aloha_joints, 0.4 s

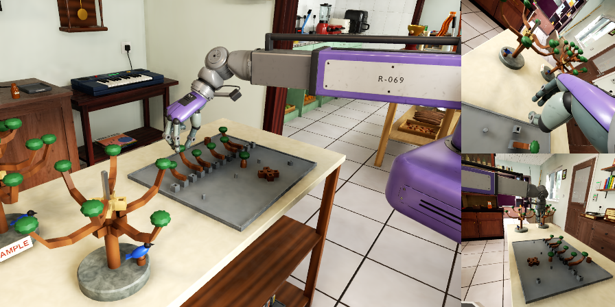R joints -25 86 125 37 -70 -79, 593 370 172, 9 4 -100, -7 100 3, 19, tips 15 31 122, 24 65 123, 6 65 123, -8 31 78, -18 32 70. Torso joints 706. Base. Camera -132 765 531, 72 -55 -42, -59 -81 5
[-0.430, 1.495, 0.125, 0.644, -1.220, -1.386, 0.21, 0.015, 0.031, 0.122, 0.024, 0.065, 0.123, 0.006, 0.065, 0.123, -0.008, 0.031, 0.078, -0.018, 0.032, 0.070, 0.706, 0.000, 0.000, 0.000]

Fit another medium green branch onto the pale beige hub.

[-0.303, 1.418, 0.179, 0.664, -1.335, -1.648, 0.21, 0.015, 0.031, 0.122, 0.024, 0.065, 0.123, 0.006, 0.065, 0.123, -0.008, 0.031, 0.077, -0.018, 0.032, 0.071, 0.706, 0.000, 0.000, 0.000]
